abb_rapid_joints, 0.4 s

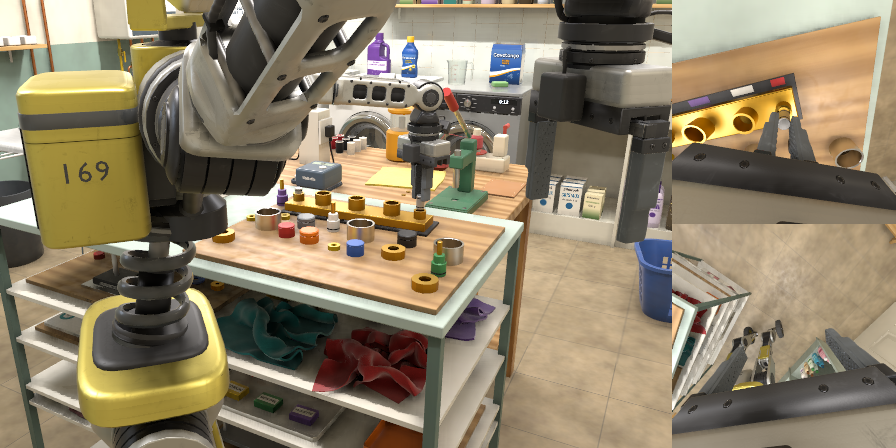R joints -9 124 21 117 -55 84 -146, 341 -317 314, 0 0 -100, 0 -100 0, 110. L joints 79 45 -84 53 85 -84 26, 555 402 92, 0 0 -100, 31 -95 0, 16. Torso joints 481. Base. Camera -26 -730 482, 31 89 -34, 95 -33 0
T_ROB_R: MoveAbsJ [-8.6,124.1,21.5,117.0,-55.3,83.7,-145.8], vmax, fine, tool0;
T_ROB_R: g_MoveTo 110.0;
T_ROB_L: MoveAbsJ [78.9,45.5,-84.0,53.1,85.0,-83.7,25.7], vmax, fine, tool0;
T_ROB_L: g_MoveTo 16.2;
Set_torso [481.2];
Set_base [0.0,0.0,0.0];

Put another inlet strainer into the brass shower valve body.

T_ROB_L: MoveAbsJ [77.3,44.9,-83.9,51.9,84.8,-82.2,25.1], vmax, fine, tool0;
T_ROB_L: g_MoveTo 0.0;
Set_base [-0.2,0.1,0.0];
